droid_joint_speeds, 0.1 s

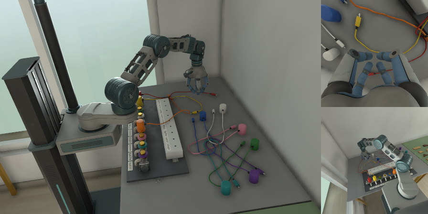R joints 19 -55 51 64 1 65 -46, 627 236 77, 1 0 -100, 15 99 0, 22, tips 0 -20 157, 21 0 157, 0 21 158, -21 0 157. Torso joints 584. Base. Camera 291 -1046 782, 7 85 -52, 98 -14 -10

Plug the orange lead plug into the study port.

[-0.05, -0.06, -0.23, 0.38, -0.16, 0.02, 1.91, 0.86, 0.000, 0.000, 0.000, 0.000, 0.000, 0.000, 0.000, 0.000, 0.000, 0.000, 0.000, 0.000, 0.000, 0.000, 0.000, 0.00]
